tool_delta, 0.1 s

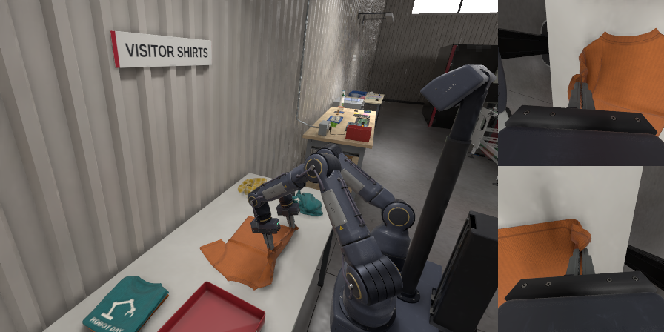R 259 826 1173, 29 95 -13, 86 -32 -40, 5. L 119 739 899, 27 95 -14, -84 31 44, 2. Base. Camera 889, 2 39 92, 100 -4 0

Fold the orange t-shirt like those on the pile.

R501493500493500500502 L501521499506502507498 B500500500
